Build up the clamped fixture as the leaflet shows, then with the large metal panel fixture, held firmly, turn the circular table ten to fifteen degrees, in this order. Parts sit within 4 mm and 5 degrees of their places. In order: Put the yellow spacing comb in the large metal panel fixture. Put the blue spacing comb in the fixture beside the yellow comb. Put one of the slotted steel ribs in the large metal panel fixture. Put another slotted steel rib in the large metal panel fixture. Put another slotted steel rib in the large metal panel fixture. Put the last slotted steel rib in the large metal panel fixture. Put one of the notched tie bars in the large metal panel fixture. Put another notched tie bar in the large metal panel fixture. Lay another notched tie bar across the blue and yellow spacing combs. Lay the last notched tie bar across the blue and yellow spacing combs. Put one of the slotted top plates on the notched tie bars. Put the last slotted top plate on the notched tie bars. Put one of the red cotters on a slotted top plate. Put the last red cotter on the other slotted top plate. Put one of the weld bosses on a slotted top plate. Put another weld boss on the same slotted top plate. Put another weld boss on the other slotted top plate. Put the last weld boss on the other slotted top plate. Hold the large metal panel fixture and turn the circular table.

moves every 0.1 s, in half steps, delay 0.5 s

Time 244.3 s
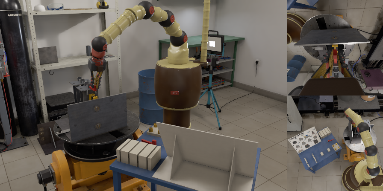C520 R424620634480592533416501446013e503514685

R497496510502500501500
R498496511
R497496512
R497496512
R496494511
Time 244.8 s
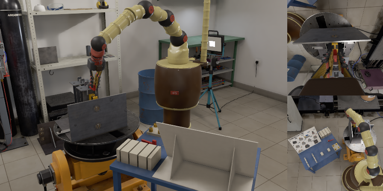C520 R423620636480592533416501446013e502513686

R497494510
R497496510
R497496512
R497494512
R497494512
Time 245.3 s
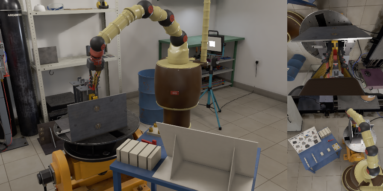C520 R421620639480592533416501446013e501513687

R497494510
R497496510
R497496510502500501500
R497496512
R496494511
